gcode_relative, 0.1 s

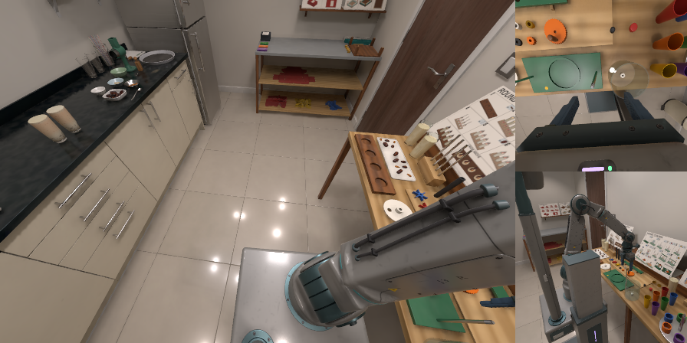R 12 -379 212, 0 0 -100, -100 3 0, 84. Base. Head 5 51. Camera -2 156 730, 62 5 -78, 8 -100 0

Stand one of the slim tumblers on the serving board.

M100 (base) -5.5 0.0 -0.1
